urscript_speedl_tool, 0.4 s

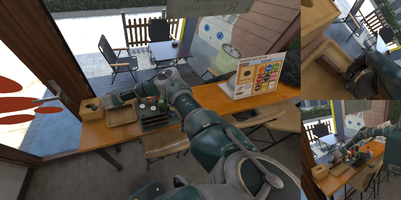R -216 637 476, 19 98 9, -31 -3 95, 6, tips 14 37 124, 23 58 124, 6 58 125, -11 43 56, -22 42 51. Base. Head -25 50. Camera 1614, 0 77 64, 100 0 0

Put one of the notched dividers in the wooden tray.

speedl(in_tool([-0.063, -0.032, -0.069, 0.04, 0.10, 0.02]), a=5)
rq_move(219)
set_thumb([0.000, -0.012, 0.000])
set_index([0.000, 0.007, 0.000])
set_middle([0.000, 0.010, 0.000])
set_ring([-0.001, -0.001, 0.002])
set_little([0.000, 0.000, 0.000])
set_base([0.000, 0.000, 0.000])
set_head([0.00, 0.00])
